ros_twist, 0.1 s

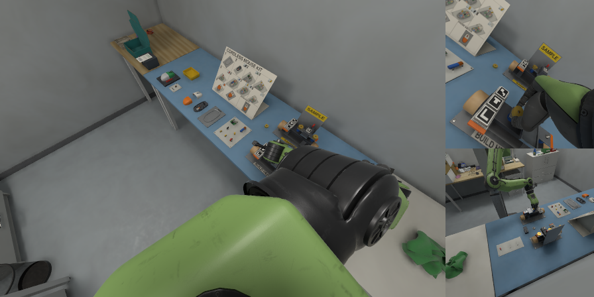R 251 -430 132, 0 -1 -100, 23 -97 1, 11, tips 15 28 124, 15 63 128, 7 45 63, -10 43 56. Base. Camera 105 -37 809, 40 -26 -88, -54 -84 0

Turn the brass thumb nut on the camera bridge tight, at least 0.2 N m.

twist: {linear: {x: 0.000, y: 0.000, z: 0.000}, angular: {x: 0.00, y: 0.00, z: 0.00}}
gripper: {position: 0.017}
thumb: {thumb_x: -0.034, thumb_y: 0.002, thumb_z: -0.002}
index: {index_x: 0.031, index_y: -0.001, index_z: 0.000}
middle: {middle_x: 0.000, middle_y: -0.005, middle_z: 0.010}
ring: {ring_x: 0.000, ring_y: 0.000, ring_z: 0.000}
cmd_vel: {linear: {x: 0.000, y: 0.000}, angular: {z: 0.00}}
